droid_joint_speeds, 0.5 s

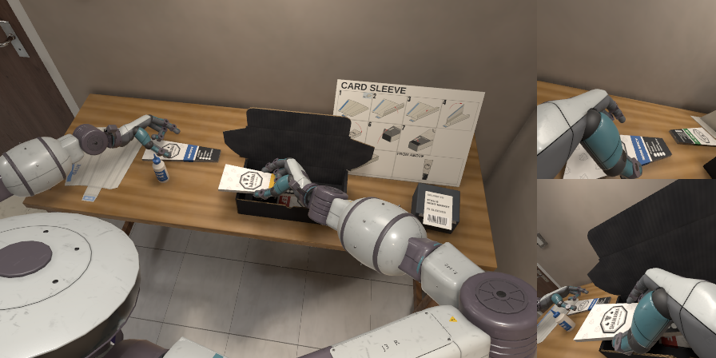R joints 125 53 -119 114 33 -5 120, 695 -25 123, -14 81 -56, 99 17 -1, 44, tips 22 14 154, 21 101 155, 9 56 80. L joints 56 68 -38 100 88 -24 44, 770 351 59, 21 -78 -59, -97 -26 0, 57, tips 22 -5 153, 21 -110 155, 9 -54 93. Torso joints 403. Base. Camera 73 -336 1082, 53 25 -81, 39 -92 -3

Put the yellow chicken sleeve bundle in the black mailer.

[0.25, 0.01, -0.37, -0.20, 0.06, 0.36, -0.02, 0.75, 0.000, 0.000, 0.000, 0.000, 0.000, 0.000, 0.000, 0.000, 0.000, 0.00, 0.00, 0.00, 0.00, 0.00, 0.00, 0.00, 0.52, 0.000, 0.000, 0.000, 0.000, 0.000, 0.000, 0.000, 0.000, 0.000, 0.000, 0.000, 0.000, 0.000]
